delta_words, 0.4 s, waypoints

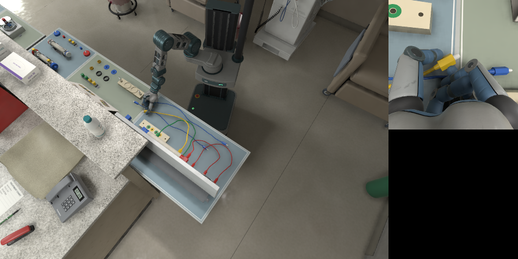R -399 1460 832, -45 75 -48, -32 36 88, 17, tips 0 -40 159, -17 0 124, 0 -4 144, 23 0 95. Base. Camera 2247, -3 91 41, 100 3 0

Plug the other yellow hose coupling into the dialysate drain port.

R right 1 down 1 tipaway 0 close 16t500515506i496500496m500488490r501500503 B500500500
